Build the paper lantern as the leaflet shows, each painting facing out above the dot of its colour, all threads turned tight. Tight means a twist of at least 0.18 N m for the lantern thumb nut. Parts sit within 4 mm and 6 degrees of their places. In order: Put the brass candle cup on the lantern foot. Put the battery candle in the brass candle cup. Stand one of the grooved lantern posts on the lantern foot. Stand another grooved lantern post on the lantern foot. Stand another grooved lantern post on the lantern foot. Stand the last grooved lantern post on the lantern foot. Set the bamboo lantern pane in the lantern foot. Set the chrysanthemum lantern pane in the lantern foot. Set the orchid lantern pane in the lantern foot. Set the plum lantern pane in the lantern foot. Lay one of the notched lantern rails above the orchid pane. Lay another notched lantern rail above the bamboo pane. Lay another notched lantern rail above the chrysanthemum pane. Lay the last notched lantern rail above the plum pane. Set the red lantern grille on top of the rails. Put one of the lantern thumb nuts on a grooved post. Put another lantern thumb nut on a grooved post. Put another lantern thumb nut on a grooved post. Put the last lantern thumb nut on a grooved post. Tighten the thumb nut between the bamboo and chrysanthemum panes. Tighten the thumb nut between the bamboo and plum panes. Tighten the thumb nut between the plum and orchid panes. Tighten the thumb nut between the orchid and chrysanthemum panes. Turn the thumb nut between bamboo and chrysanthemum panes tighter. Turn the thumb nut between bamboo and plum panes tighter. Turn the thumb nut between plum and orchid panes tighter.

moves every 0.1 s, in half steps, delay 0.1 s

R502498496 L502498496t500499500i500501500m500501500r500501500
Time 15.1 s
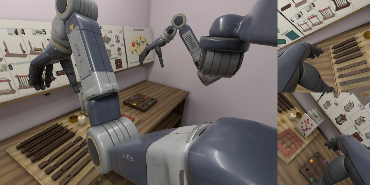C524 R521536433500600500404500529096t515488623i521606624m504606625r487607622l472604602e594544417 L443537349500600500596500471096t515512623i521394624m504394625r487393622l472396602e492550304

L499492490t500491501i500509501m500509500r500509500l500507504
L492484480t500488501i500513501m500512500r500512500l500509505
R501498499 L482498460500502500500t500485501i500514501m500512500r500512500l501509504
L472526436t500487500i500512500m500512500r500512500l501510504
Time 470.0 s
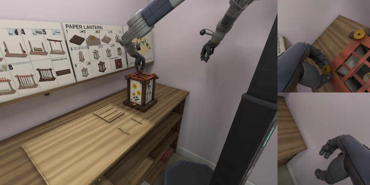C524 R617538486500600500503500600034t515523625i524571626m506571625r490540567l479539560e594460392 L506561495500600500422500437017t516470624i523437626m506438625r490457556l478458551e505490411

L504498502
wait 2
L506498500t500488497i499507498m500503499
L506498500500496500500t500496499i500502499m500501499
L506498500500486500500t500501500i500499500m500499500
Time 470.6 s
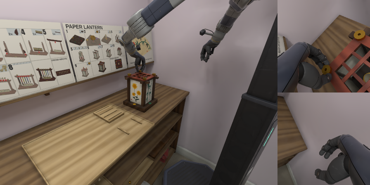C524 R617538487500600500503500600034t515523625i524571626m506571625r490540567l479539560e594460392 L506561495500600500422500437017t516470625i524437626m506438625r490457556l478458551e505490411

L504498499500474500500t500502500i500498500m500498500e493506471
L503500497499448501500t500502500i500496500m500496500
L503500497499424501500t501503500i500495500m500495500
L506498497501416501500t500506500i500493500m500493501r500502503l500502504e523546433
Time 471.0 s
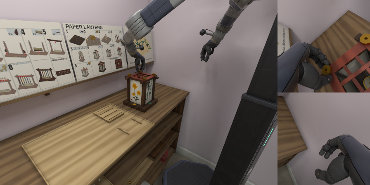C524 R617538487500600500503500600034t515523625i524571626m506571625r490540567l479539560e594461392 L506562495500600499439499421023t515473625i524435626m506436625r490457556l478458551e504492404

L504498499501418501500t500504500i500495500r500502506l500501503e543556450
L503496500500418500500r500502506l501502506
L501498501500418500500r500500502
L501500501501416501500r500500502l500500503
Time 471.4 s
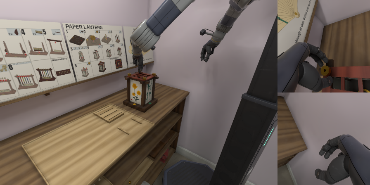C524 R617538486500600500503500600034t515523625i524571626m506571625r490540567l479539560e594460392 L507561495500600499496499400034t515478625i524428626m506430626r490459561l478460555e511501393

L503500500500412503500r500501503l500500502
L501500499499406501500
L501500499499400501500r500500502
L503500497499396501500r500500501l500500501e522498569
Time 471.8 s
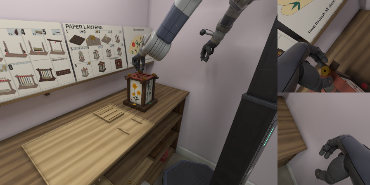C524 R617538487500600500503500600034t515523625i524571626m506571625r490540567l479539560e594460392 L507561495501600500558500419034t515478625i524428626m506429626r490460565l478461559e523510395

L503502497497396503500
L499500499497396503500r500500501
L501500499497396500500
L503498497497396500500
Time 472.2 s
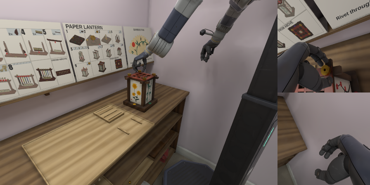C524 R617538487500600500503500600034t515523625i524571626m506571625r490540567l479539560e594460392 L506561495500600501599500483034t515478625i524428626m506429626r490460566l478461559e528508411

L506498497497418500500
L506498497499460501500
L504498496
hold
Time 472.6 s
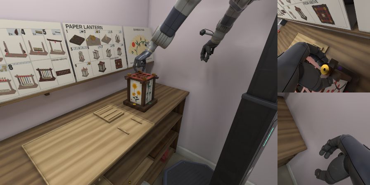C524 R617538487500600500503500600034t515523625i524571626m506571625r490540567l479539560e594460392 L507561496500600500592500539034t515478625i524428626m506429626r490460566l478461560e533501428

hold
hold
hold
L501500499
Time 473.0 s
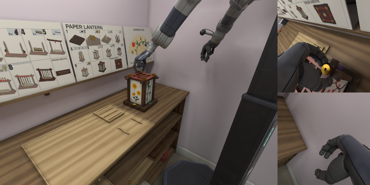C524 R617538487500600500503500600034t515523625i524571626m506571625r490540567l479539560e594460392 L507561495500600500592500539034t515478625i524428626m506429626r490460566l478461560e533501428

hold
hold
hold
Lt500493500i500506500m500505500
L501498499
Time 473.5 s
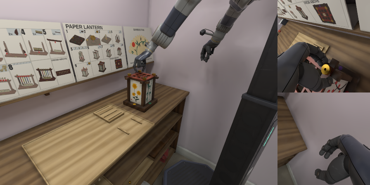C524 R617538487500600500503500600034t515523625i524571626m506571625r490540567l479539560e594460392 L507561495500600500592500538034t515478625i524428626m506429626r490460566l478461560e533501427

Lt500494500i500506500m500506500
Lt500494500i500506500m500506500
Lt500495500i500506500m500506500
Lt500500499i500506499m500500499
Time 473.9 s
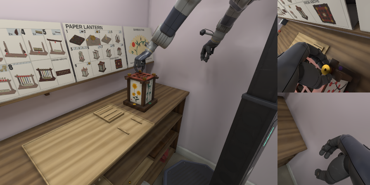C524 R617538487500600500503500600034t515523625i524571626m506571625r490540567l479539560e594460392 L506561495500600500592500539020t515471625i524436626m506436626r490460566l478461560e533501427

Lt500492497i499504498m500504497r500500499
Lt501483495i498506498m500508497r500500497l501500497
Lm500508497
Li499506498r500500497
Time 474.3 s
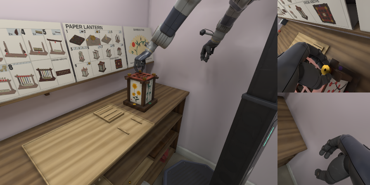C524 R617538487500600500503500600034t515523625i524571626m506571625r490540567l479539560e594460392 L506562495500600500592500538017t515469624i524438625m506436625r490460564l479461558e533501427

L501498499500508500500t501486496i499507498r500500497l501499498e490500495
L501498499500524500500r500500497l501499498e487508480
L501498499500550500500r500500497l500500498
L501500499500578500500r500500497l500500498
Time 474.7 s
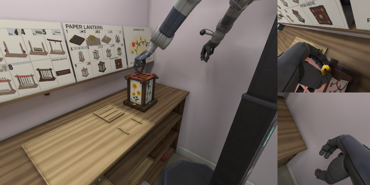C524 R617538487500600500503500600034t515523625i524571626m506571625r490540567l479539560e594460392 L506561495500600499597500526017t516469624i524438626m506436625r490460561l479460555e531502425

L501500499500596500500e476536406
L501498499501602499500t501484495m500508497r500499498l500499498
L503500500501602499500t501482494i498508497l500499498
L503500500500602500500t501481493i498509497m500510496e484510423
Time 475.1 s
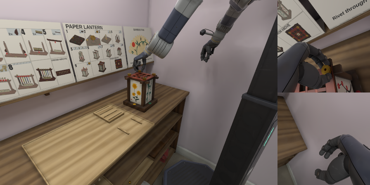C524 R617538487500600500503500600034t515523625i524571626m506571625r490540567l479539560e594461392 L506562495501600499590499456017t516469624i524438626m506437625r491460558l479459553e527509407

L504498499500602500500t501480493r499499499l500499499
L503498500500598500500l500499499e457482456
L503498500501592499500r500499499
L503498500501586499500
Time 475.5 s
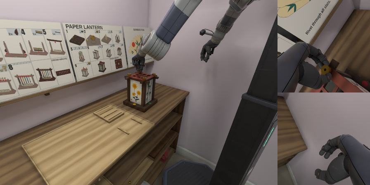C524 R617538487500600500503500600034t515523625i524571626m506571625r490540567l479539560e594461392 L506562495500600499528499404017t516469624i523438625m506437625r490459557l478458551e518507392

L503500500500582500500r500498499
L503500500500580500500
L503498500500578500500
L503498500499580499500
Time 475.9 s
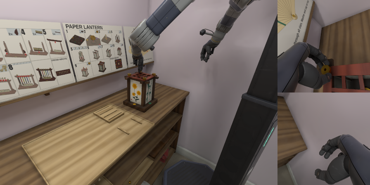C524 R617538487500600500503500600034t515523625i524571626m506571625r490540567l479539560e594461392 L506562495499600499476499403017t516469624i524438625m506437625r490457556l478458551e509500394

L503500500499590499500
L504498499500590497500
L506496500501558499500
hold
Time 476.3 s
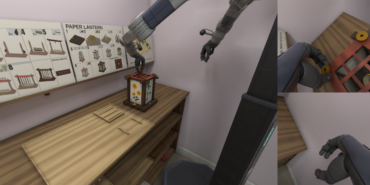C524 R617538487500600500503500600034t515523625i524571626m506571625r490540567l479539560e594461392 L506562495500600499424500435017t516469624i524438625m506437625r490457556l478458551e507492409

hold
hold
Lt499490497i499505498m500505498
L506498500500496500500t501500500i500501500m500501500
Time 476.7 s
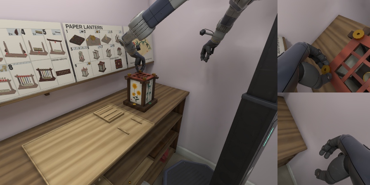C524 R617538486500600500503500600034t515523625i524571626m506571625r490540567l479539560e594460392 L506562495500600500422500438017t517469624i524438625m506437625r490457556l478458551e507491411

L506498500500488500500t500501500i500498500m500499500
L504498499500474500500t500502500i500497500m500497500e494506473
L503500497499446501500t500502500i500496500m500496500
L503500497499422501500t500506500i500493500m500493500r500501502l500501501
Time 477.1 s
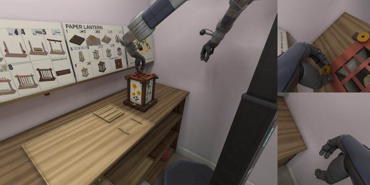C524 R617538487500600500503500600034t515523625i524571626m506571625r490540567l479539560e594460392 L506562495500600499432499426023t516473625i524435625m506435625r490457556l478458551e506492408

L503498497500414500500t499505500r500503503l501503503e527548435
L504496499503414500500r500501505l500501504
L504498502501416501500r500501503l500501503
L504498502500418500500r500500502l500499504
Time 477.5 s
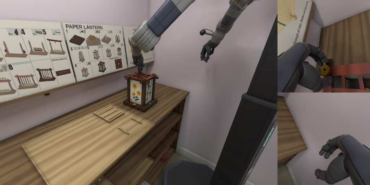C524 R617538486500600500503500600034t515523625i524571626m506571625r490540567l479539560e594460392 L506562495500600500489500401034t516478625i524429625m506429625r490459560l478460554e511501394

L503498500500418500500r500500502l501501504
L503500500499414501500r500500502l501501504
L501500499499404501500r500500502
L501500499499398501500r500500502
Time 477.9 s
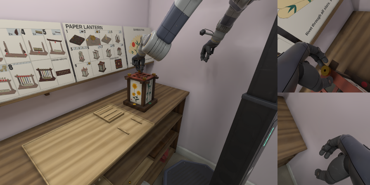C524 R617538487500600500503500600034t515523625i524571626m506571625r490540567l479539560e594460392 L507561495501600500559499419034t516478625i524429625m506429625r490459563l479461559e525511395

L501500499497394503500r500500502e519494572
L501502499497392503500r500500502
L500500497497392503500
L503500497499392501500
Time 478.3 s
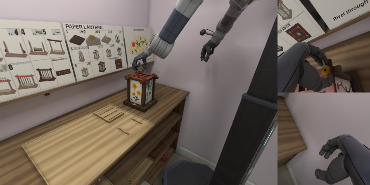C524 R617538487500600500503500600034t515523625i524571626m506571625r490540567l479539560e594460392 L506562495501600501597499476034t516478625i524429625m506429625r490459565l479461560e528510407

L501498499499392501500
L506498497497414500500
L509498498497456500500
hold
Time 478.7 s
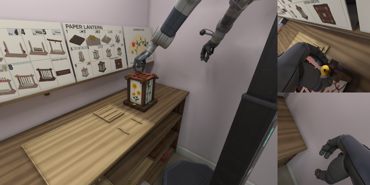C524 R617538487500600500503500600034t515523625i524571626m506571625r490540567l479539560e594460392 L506562495500600500590500543034t516478625i524429625m506429625r490459565l479461560e533501428

hold
Lr500501501
hold
Lt499496500i500503500m500503500
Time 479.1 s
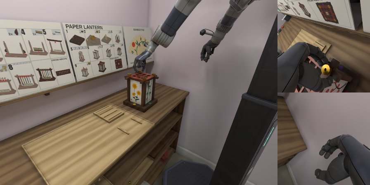C524 R617538486500600500503500600034t515523625i524571626m506571625r490540567l479539560e594460392 L506562495500600500590500544034t516478625i524429625m506429625r490460566l479461560e534500429

Lt499494500i500505500m500505500
Lt500494500i500505500m500505500
Lt500494500i500505500m500505500
Lt500495500i500505500m500505500
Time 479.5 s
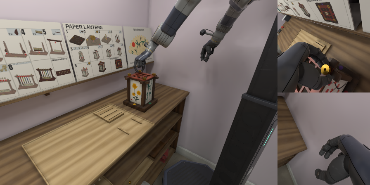C524 R617538487500600500503500600034t515523625i524571626m506571625r490540567l479539560e594460392 L507562495500600500590500544023t515472625i524434625m506434625r490460566l479461560e534500430

Lt500495500i500505500m500505500
Lt500495498i500501499m500502499
Lt501487496i499504498m500504497r500499498l500499498
Lt502480493i499508497m500508496r500500497l501500497
Lt502480493i498509497m500509496r500500497l501500497
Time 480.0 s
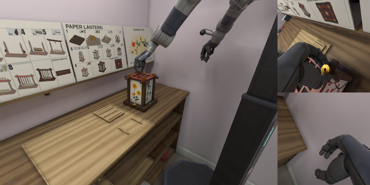C524 R617538487500600500503500600034t515523625i524571626m506571625r490540567l479539560e594460392 L507562495500600500590500544018t515469624i524436625m506436625r490460565l479461558e534500429

Li498510497m500510496r500500497l501500497
L503496497500514500500t500487496i499507498m499507497r500500497e488504487
L503498497500532500500r500500497l500500498
L500498497500562500500r500500497l500500498
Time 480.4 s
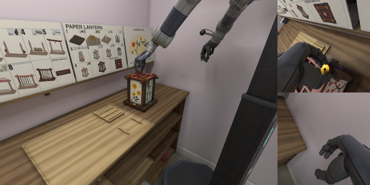C524 R617538487500600500503500600034t515523625i524571626m506571625r490540567l479539560e594460392 L507562495500600500594500534017t516469624i524436625m506436625r491460561l479461555e532502426

L500498497500588500500m500507498l500500498
L503498497501600499500t500486496r500499497l500499498
L503498497501602499500t500484495i499508498m500508497e482530403
L501498499500604500500t500482494i498509498m500509497r499499498l500499499
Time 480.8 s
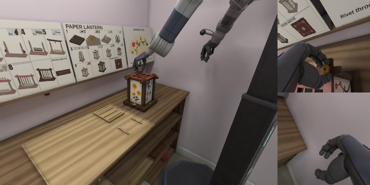C524 R617538487500600500503500600034t515523625i524571626m506571625r490540567l479539560e594460392 L507562495501600500596499473018t516469624i524437625m506436625r491460558l479460553e529509411

L503498500500604500500t500481493i498509497m500509496r499499499l500499499
L503498500501602499500e473498441
L503498500501598499500r500498499l500499499
L501498499501592499500
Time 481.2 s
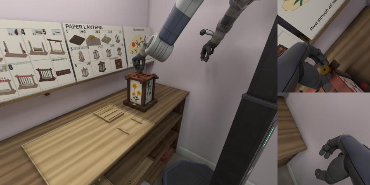C524 R617538487500600500503500600034t515523625i524571626m506571625r490540567l479539560e594461392 L507562495500600499550499413017t515469624i523437625m506436625r490459557l478459551e525511395

L501498499501588499500
L501498499500584500500
L501498501500582500500
L501498501499582499500
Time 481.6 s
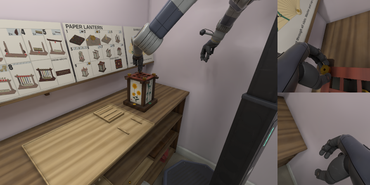C524 R617538487500600500503500600034t515523625i524571626m506571625r490540567l479539560e594461392 L507562495499600499487499401017t515469624i523438625m506436625r490457556l478458551e513503393

L501498501500588497500
L501498501500594497500
L504496502501568499500
L506496503501530499500
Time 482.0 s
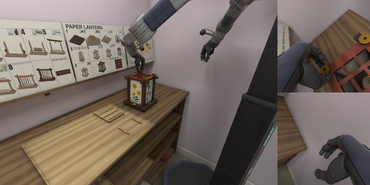C524 R617538487500600500503500600034t515523625i524571626m506571625r490540567l479539560e594461392 L506562495500600499430499429017t515469624i523438625m506437625r490457556l478458551e507495406

hold
hold
Lt500482494i499507498m500507497
L504496502500496500500t500492498i500503499m500503499
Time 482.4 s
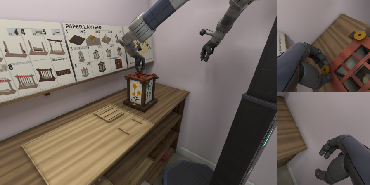C524 R617538486500600500503500600034t515523625i524571626m506571625r490540567l479539560e594460392 L506562495500600500425500434017t516469624i523438625m506437625r490457556l478458551e507493409

L504496502500486500500t500501500i500499500m500499500e496500490
L506496500499474501500t500502500i500498500m500498500
L504498499497448500500t500502500i500497500m500497500
L506500497499422499500t500503500i500496500m500496500e523546436
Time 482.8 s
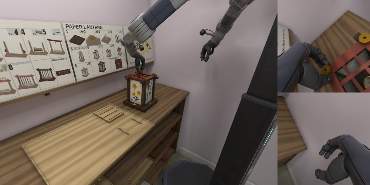C524 R617538487500600500503500600034t515523625i524571626m506571625r490540567l479539560e594460392 L506562495499600500436499423022t515472624i524436625m506435625r490457556l478458551e507494406

L506498497500414500500t500505500i500495500m500495500r500502502l500501501
L504496499501416501500i500496500r500503504l501502505
L503498500500416503500i500497501r500502506l500501504
L504500502500414500500m500499501l500501503
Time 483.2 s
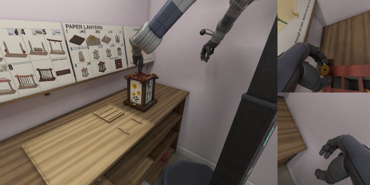C524 R617538486500600500503500600034t515523625i524571626m506571625r490540567l479539560e594460392 L507562495500600500494500400031t515477624i524430625m506430625r490460559l479460554e512502393

L501500501500412500500r500500502l501502503
L503500500499408501500r500500502
L503500497499404501500r500500502l501501502
L503500497497400503500r500500502
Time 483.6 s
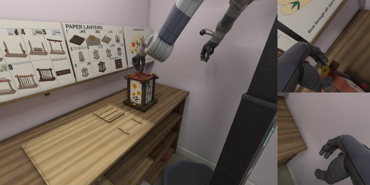C524 R617538487500600500503500600034t515523625i524571626m506571625r490540567l479539560e594460392 L507561495501600500558500418033t515477624i524429626m506429626r490460563l479462557e524511394

L501502499497396503500r500500502l500500501e514490577
L501500499497396503500r500500502
L501500499499396501500l500499501
L501500499499394501500
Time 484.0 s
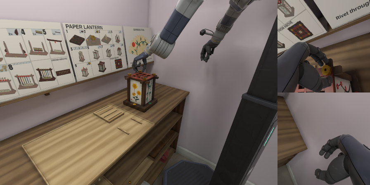C524 R617538487500600500503500600034t515523625i524571626m506571625r490540567l479539560e594460392 L506562495501600501598500482033t515477624i524429626m506429626r490460566l479462559e529510408

L503498497497396500500l500499501
L507496496497426500500
L509498498497468500500
hold
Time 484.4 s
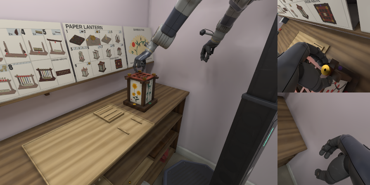C524 R617538487500600500503500600034t515523625i524571626m506571625r490540567l479539560e594460392 L506562495500600500590500543033t515477624i524429626m506429626r490460566l479461560e534501428

L502498496
Lt500499500i500503500m500502500
Lt500495500i500506500m500506500
Li500506500
